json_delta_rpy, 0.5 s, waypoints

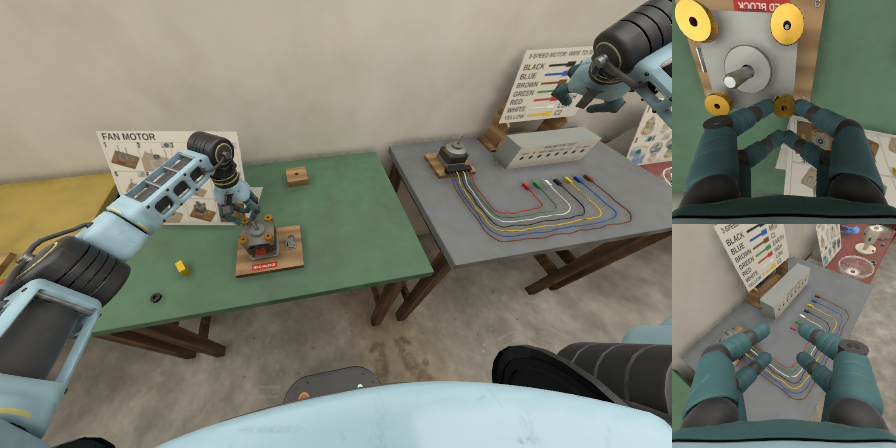R 523 -609 1239, 47 -67 -57, -82 -58 0, 28, tips 18 -22 131, 19 22 131, -19 22 131, -19 -23 131. L 586 177 939, 0 0 -100, -3 100 0, 17, tips 19 17 129, 19 -17 130, -19 -5 126, -19 5 126. Base. Camera 128 -14 1445, 60 -10 -79, -17 -99 0

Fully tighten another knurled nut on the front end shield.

{"right": {"position": {"x": 0.1, "y": 0.1, "z": 0.0}, "rotation": {"roll": 0.4, "pitch": -0.6, "yaw": -0.2}, "thumb": {"thumb_x": 0.0, "thumb_y": -0.2, "thumb_z": 0.0}, "index": {"index_x": 0.0, "index_y": -0.1, "index_z": 0.1}, "middle": {"middle_x": 0.0, "middle_y": 0.3, "middle_z": 0.1}, "ring": {"ring_x": 0.0, "ring_y": 0.7, "ring_z": -0.1}}, "left": {"position": {"x": -0.9, "y": -2.8, "z": 0.4}, "rotation": {"roll": 0.1, "pitch": 0.1, "yaw": -8.3}, "grip": 0.02, "thumb": {"thumb_x": -0.8, "thumb_y": -28.7, "thumb_z": -15.9}, "index": {"index_x": 0.0, "index_y": 42.6, "index_z": -30.9}, "middle": {"middle_x": 0.0, "middle_y": 28.6, "middle_z": -22.6}, "ring": {"ring_x": 0.0, "ring_y": -28.5, "ring_z": -22.6}}, "base": {"forward": -0.1, "left": 0.1, "turn_left": 0.0}}
